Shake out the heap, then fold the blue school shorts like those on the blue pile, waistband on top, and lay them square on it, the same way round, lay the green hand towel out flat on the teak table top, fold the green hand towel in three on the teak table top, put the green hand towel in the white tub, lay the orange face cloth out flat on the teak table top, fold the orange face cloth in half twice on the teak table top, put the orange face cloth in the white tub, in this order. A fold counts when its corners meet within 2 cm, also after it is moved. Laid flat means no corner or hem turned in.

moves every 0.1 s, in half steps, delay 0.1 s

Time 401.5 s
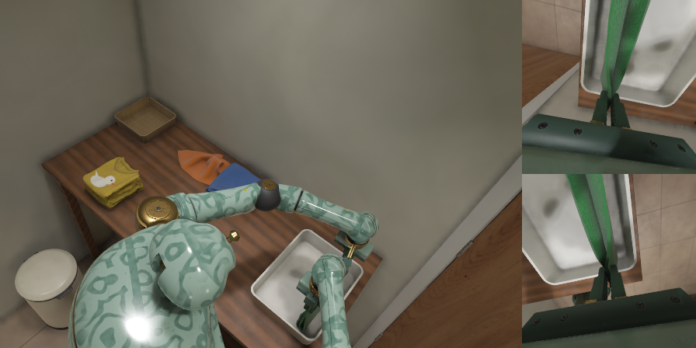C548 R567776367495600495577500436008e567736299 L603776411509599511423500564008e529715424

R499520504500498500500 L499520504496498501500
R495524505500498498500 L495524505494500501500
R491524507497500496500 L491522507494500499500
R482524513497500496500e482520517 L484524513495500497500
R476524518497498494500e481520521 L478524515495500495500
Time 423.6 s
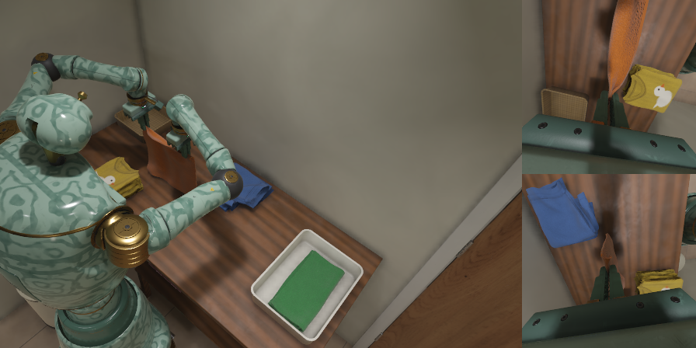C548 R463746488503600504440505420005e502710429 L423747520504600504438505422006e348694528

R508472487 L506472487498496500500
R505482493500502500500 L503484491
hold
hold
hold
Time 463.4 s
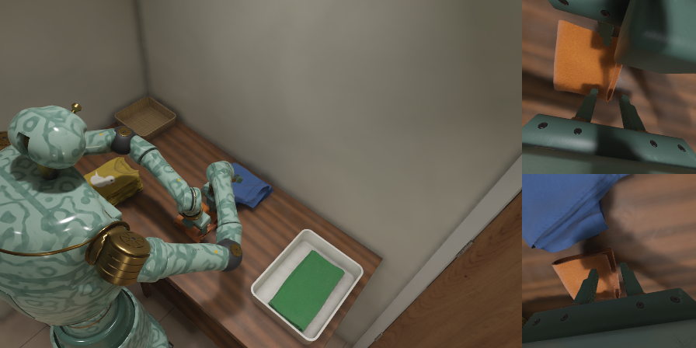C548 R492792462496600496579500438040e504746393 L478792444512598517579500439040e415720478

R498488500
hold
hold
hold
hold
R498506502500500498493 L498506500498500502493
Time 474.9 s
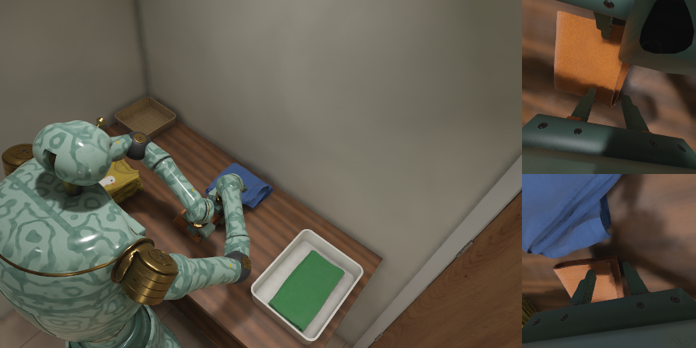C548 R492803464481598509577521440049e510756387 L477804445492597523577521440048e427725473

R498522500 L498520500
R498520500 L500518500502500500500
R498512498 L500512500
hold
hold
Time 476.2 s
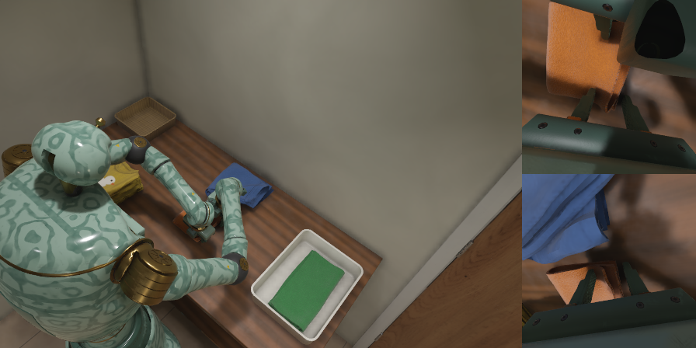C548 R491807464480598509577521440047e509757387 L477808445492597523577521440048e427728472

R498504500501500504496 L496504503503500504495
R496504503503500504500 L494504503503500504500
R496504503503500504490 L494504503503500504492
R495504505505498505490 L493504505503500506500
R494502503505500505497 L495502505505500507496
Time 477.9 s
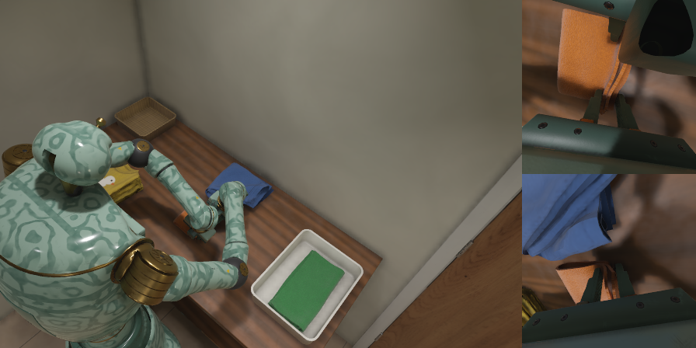C548 R489807465470594517574534442022e509759384 L475808446482593532574534443026e431727467

R494502503507500509496 L491502505507500509500
R494502503505500507500 L492502503505500507496
R494502503503500504496 L494502503503500506500
R496502503 L496502503500500502496
R498502502500500500496
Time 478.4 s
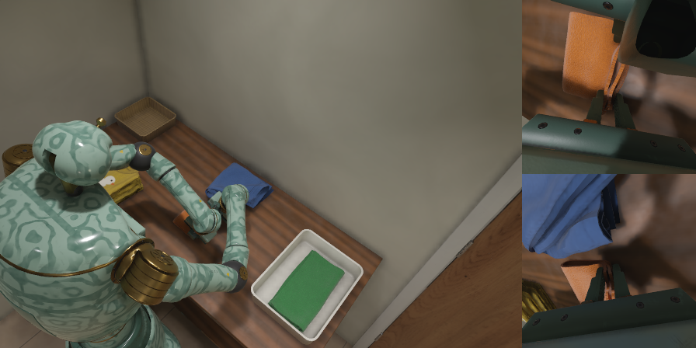C548 R488807466465591521572540444016e508760382 L474808447477590536572541444018e432727465

L496502503500500500496
R498504500500500500497
L498504500
R498502500500500500497 L498504500
R498504500500500500497 L498504500500500500496
R498504500500500498497
hold
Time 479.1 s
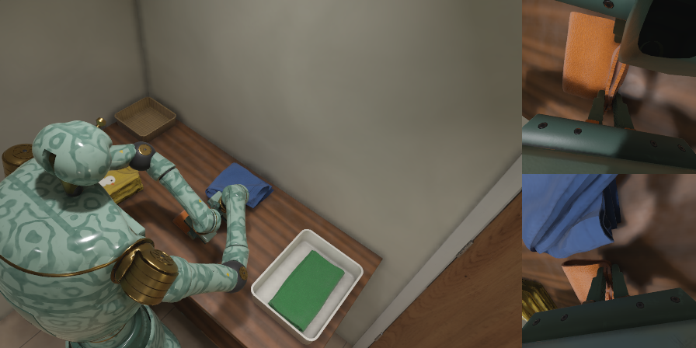C548 R488807466464591521572541444013e508760382 L473808448477590536572541444016e432727465

R500504500500500500497
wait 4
R498504500
hold
hold
R498492502497500496500 L496490503498500498500
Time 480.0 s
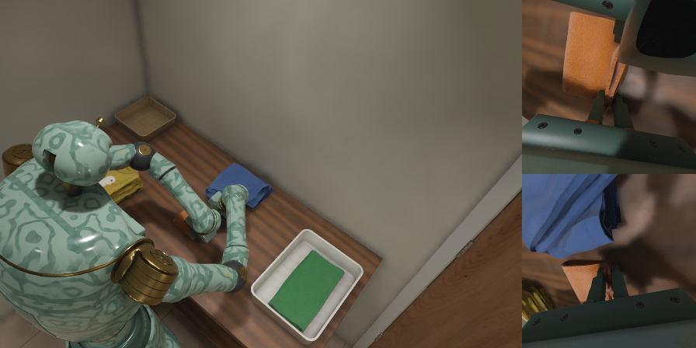C548 R488807466464591521572541444012e508761382 L473808448477590536572541444016e432727465

R496476503495500493500 L494476503495500495500
R495466505493500491497 L492466503493498493496
R495460505490500489500 L492460503491500491500
R493454505490500487500 L494454503490500487500
R495450505490500485500 L495452505490500485506
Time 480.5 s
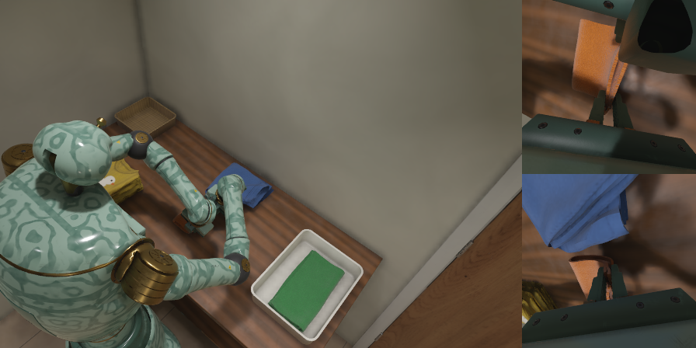C548 R487798467473595514575530442011e511755388 L472799449484594530575531442015e428719474

R496446503488500486500 L496448503488500486500
R500444500488500486500 L498446498488500486500
R502442498488500486500 L501442496488500486500
R503440495490500485500 L503442495488500488506
R509438493490500487500 L509442493490500489500
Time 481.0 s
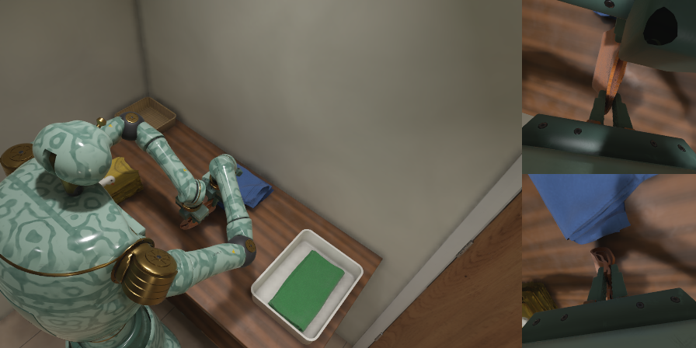C548 R487783467486599504578513439011e514743396 L472784449498598519578513439012e420710484

R516442487490500489497 L514444488492500489506
R520444485492500489500 L520444483492500489500e493480507
R520446485493500491500 L520446483493500491506
R518448487493500493500 L516450485493500493500
R518452487493500493500 L516454485495500493500
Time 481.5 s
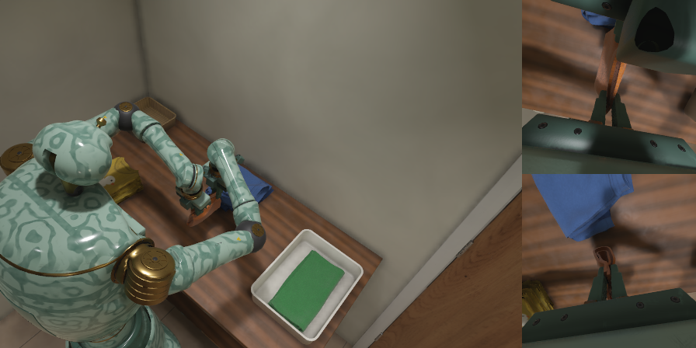C548 R492768463496600496579501439010e520729399 L477769445507599512579502439011e419704486

R518456487495500493500 L516458485495500495500
R516460487495500495500 L516462485495500495500
R516464487495500495500 L514466486495500495500
R513472490 L510474488495500497500
R507482495 L505484493498500498500
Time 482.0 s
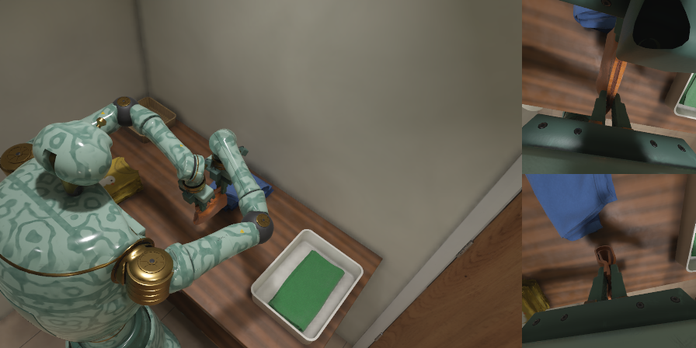C548 R496758460501600492579495439009e523718399 L481759442512599508579495439011e420698485

hold
R502500500500500498500
R500500500
hold
hold
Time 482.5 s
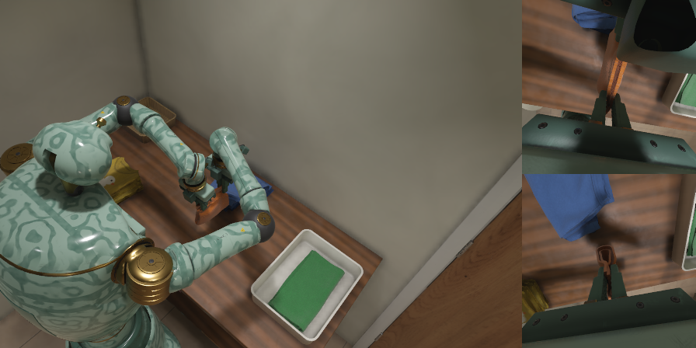C548 R496758460501600492579494439009e524717399 L481759442512599508579495439011e420698485

hold
hold
hold
R500500500500500500500 L500498498
hold
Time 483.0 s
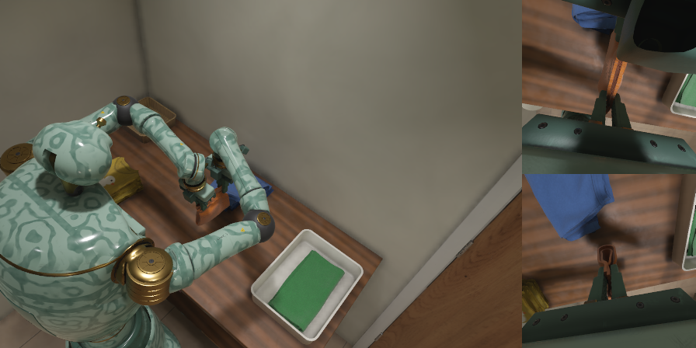C548 R496758460501600492579494439009e524717399 L482759442512599508579495439011e420698485

hold
hold
hold
hold
hold
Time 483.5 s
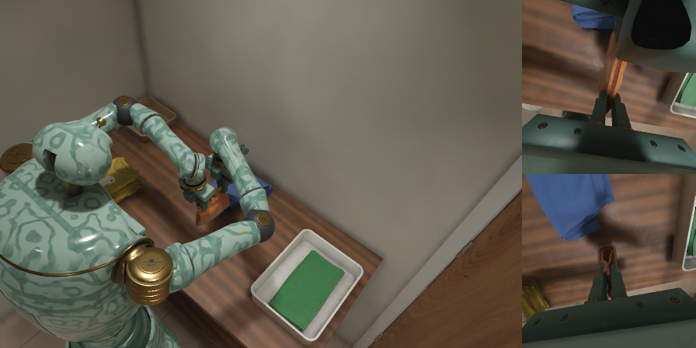C548 R496758460501600492579494439009e524718399 L482759442512599508579495439011e420698485

hold
hold
hold
hold
hold
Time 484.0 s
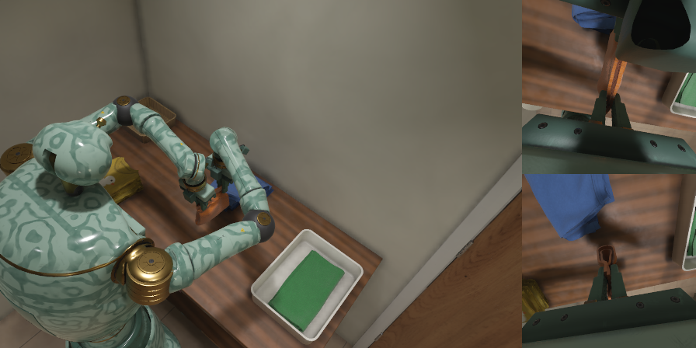C548 R496758460501600492579494439009e524718399 L482759442512599508579495439011e420698485

hold
hold
B500497500
B500490500
B501480500
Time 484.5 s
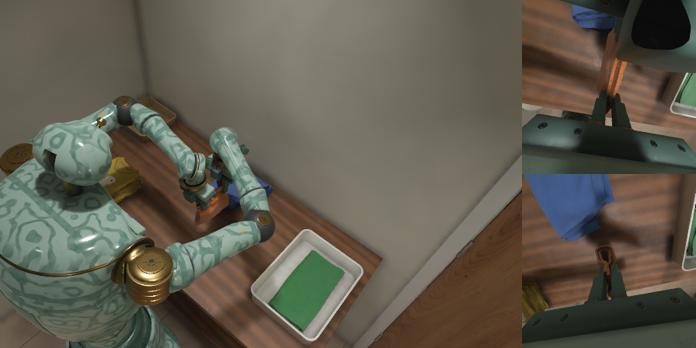C548 R497758459501600492579494439009e525718398 L483759441512599507579495439011e421698483

B502472500
B502464500
B502457500
B502452500
B502448500
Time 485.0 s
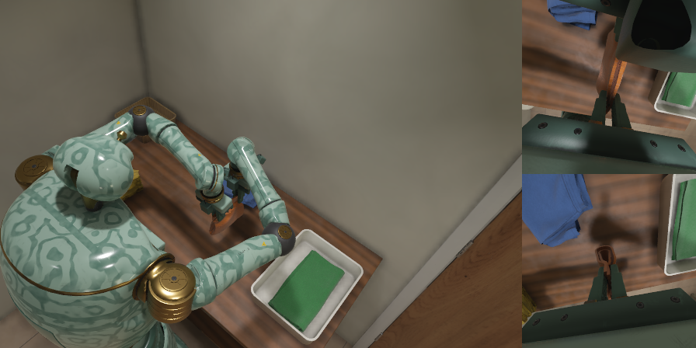C548 R514758447501600492579494439009e542718386 L500759429512599508579495439011e438698472

B502444500
B503442500
B503441500
B503441500
B502444500
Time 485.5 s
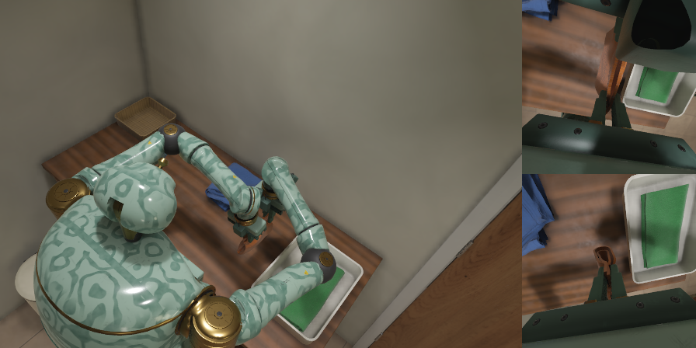C548 R540758428501600492579494439009e567718368 L526759410512599508579495439011e464698453

B502448500
B502453500
B502458500
B502464499
B501472499
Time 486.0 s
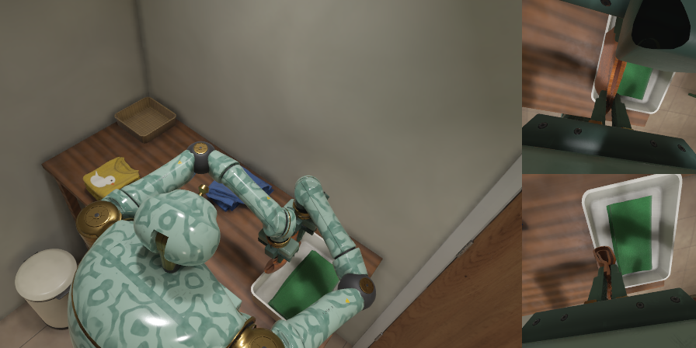C548 R561758414501600492579494439009e588718353 L546759395512599508579495439011e484698439

B501480500
B501489500
hold
hold
hold
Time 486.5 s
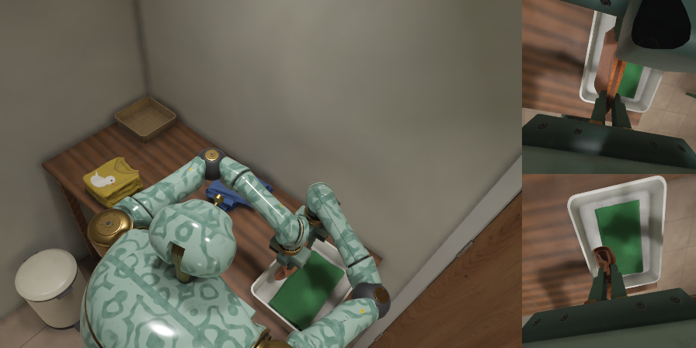C548 R565758411501600492579494439009e592718350 L550759392512599508579495439011e489698435

hold
hold
hold
hold
hold
